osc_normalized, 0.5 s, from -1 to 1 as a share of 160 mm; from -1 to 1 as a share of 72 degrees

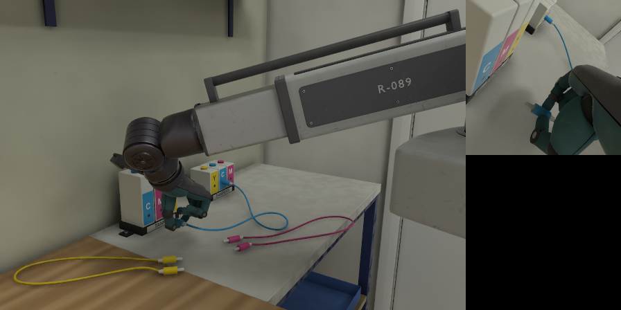R 498 317 33, 7 1 -100, 32 -95 1, 0, tips 18 37 103, 19 58 103, 7 33 70, -8 28 64, -17 31 57. Base. Camera -176 693 378, 78 -58 -24, -60 -80 0

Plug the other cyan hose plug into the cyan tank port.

[0.003, 0.014, -0.021, -0.001, 0.004, 0.014, 1.00, 0.000, 0.000, 0.000, 0.000, 0.000, 0.000, 0.000, 0.000, 0.000, 0.000, 0.000, 0.000, 0.000, 0.000, 0.000, 0.000, 0.000, 0.000]
